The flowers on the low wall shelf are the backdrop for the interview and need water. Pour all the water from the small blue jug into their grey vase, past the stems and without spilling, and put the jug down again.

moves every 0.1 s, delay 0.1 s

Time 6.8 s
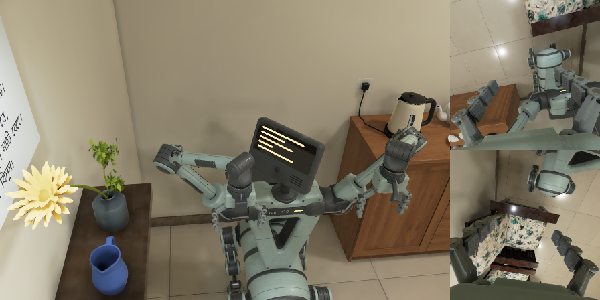C538 R508733457500600500600500510116e453709510 L615728468500600500400500490116e655706532

hold
R500498500 L500498500
R500492500e500492500 L500492500e500492500
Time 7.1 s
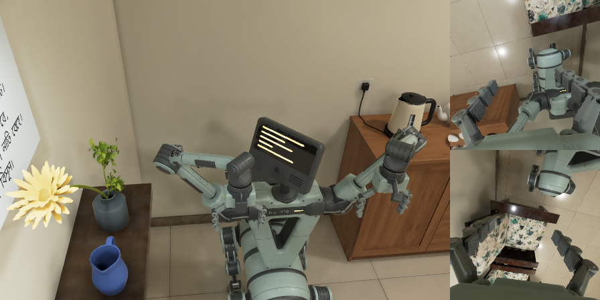C538 R508732457500600500600500510116e453709510 L615727468500600500400500490116e655706532

R500485500e499484500 L500485500e501484500
R500479500e500479500 L500479500e500479500
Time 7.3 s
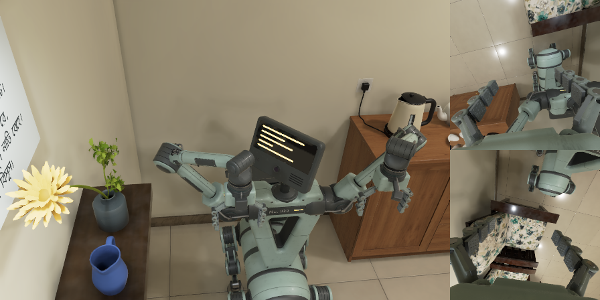C538 R508730457500600500600500510116e453708510 L615725468500600500400500490116e655705532

R500474500e502478500 L500474500e498478499
R500475500e502478500 L500475500e498478499
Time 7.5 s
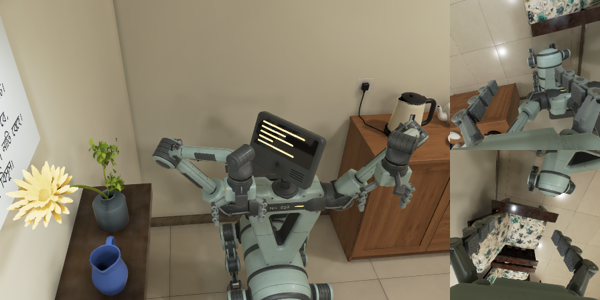C538 R508725457500600500600500510116e453703510 L615720468500600500400500490116e655700532

R500479500e500479500 L500479500e500479500
R500480500e500479500 L500480500e500479501
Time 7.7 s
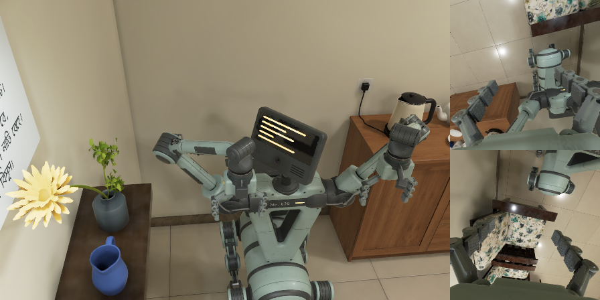C538 R508719458500600500600500510116e454698510 L615714468500600500400500490116e654695532

R500480500e500479500 L500480500e500479500
R500480500e500480500 L500479500e500480500
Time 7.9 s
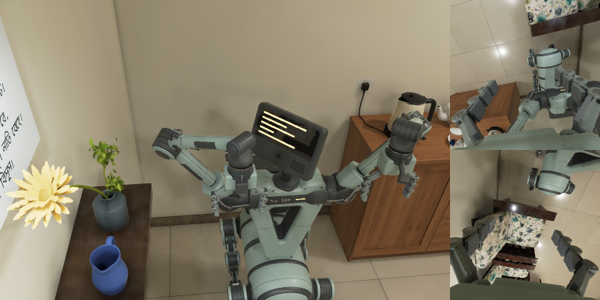C538 R508714457500600500600500510116e454693510 L615709468500600500400500490116e654690532

R500481500e500480500 L500480500e500480500
R500482500e499480500 L500482500e501480500
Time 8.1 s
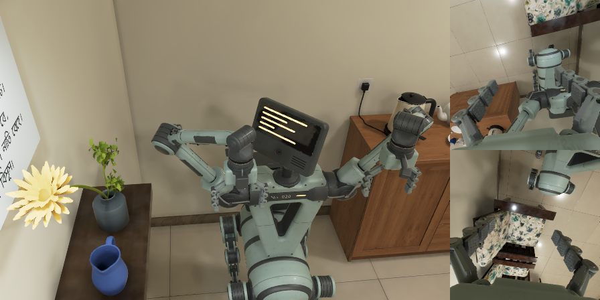C538 R508710457500600500600500510116e454689510 L616705468500600500400500490116e654686532

R500486500e497482500 L500487500e503482501
R500493500e498490500 L500494500e503490501
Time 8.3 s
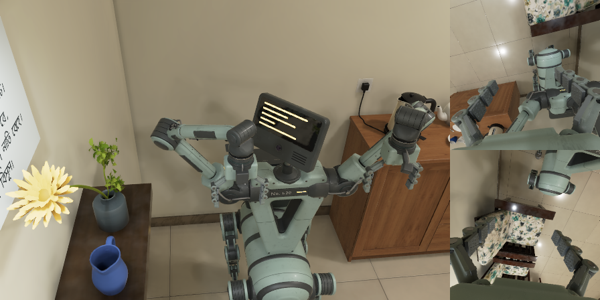C538 R508706457500600500600500510116e454684510 L615701468500600500400500490116e655681532

hold
hold
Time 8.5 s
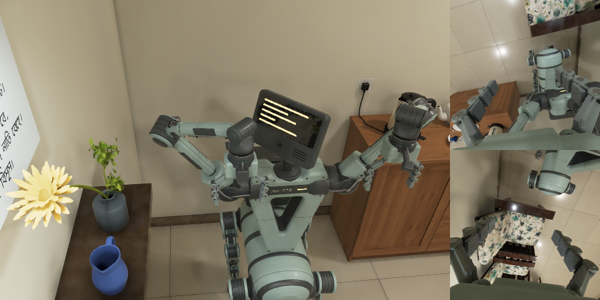C538 R508705458500600500600500510116e453682510 L615701468500600500400500490116e655679532

hold
hold
R500500500499503498460
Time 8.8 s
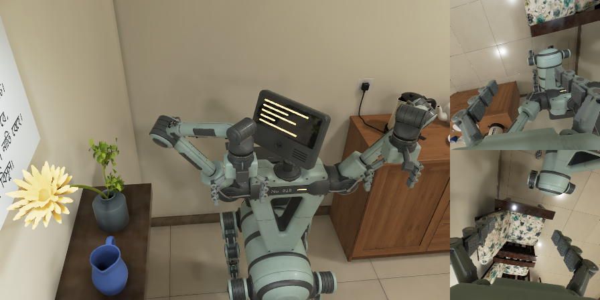C538 R508705457500600500600500510116e453682510 L615700468500600500400500490116e655679532

R500500499498507495460
R498499499497512491460
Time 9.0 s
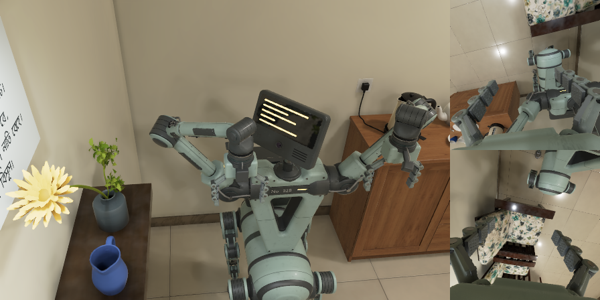C538 R509705457501600499600499508116e453682510 L616700468500600500400500490116e655679532

R498498498495516488500
R497498498494519486460
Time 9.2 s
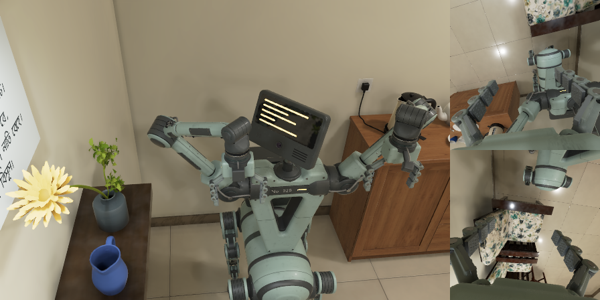C538 R508705457507600497600493499115e450684512 L616700468500600500400500490116e655679532

R497498497493521485460
R497498497493522484460
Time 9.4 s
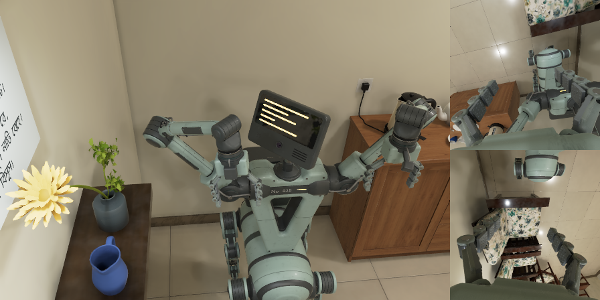C538 R508705457517598490597482486094e445687516 L615700468500600500400500490116e655679532

R497498497493523483460
R496498496493523483460
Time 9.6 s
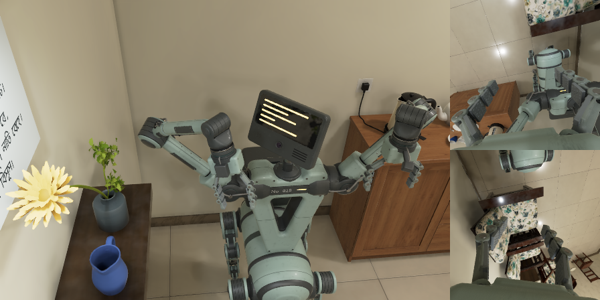C538 R507705456527595481590469471076e440691520 L615700468500600500400500490116e655679532

R496497496494522483460
R496497496494522483460
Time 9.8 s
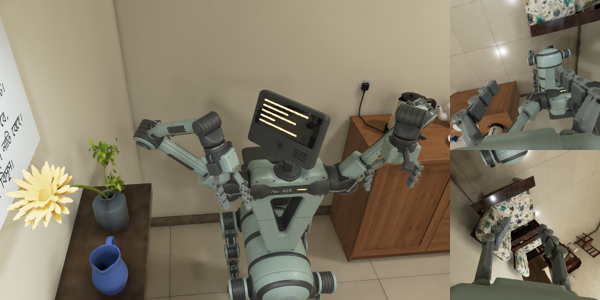C538 R506704455535589471579456457058e435696524 L615700468500600500400500490116e655679532

R496497496493522483460
R495497496493522483469
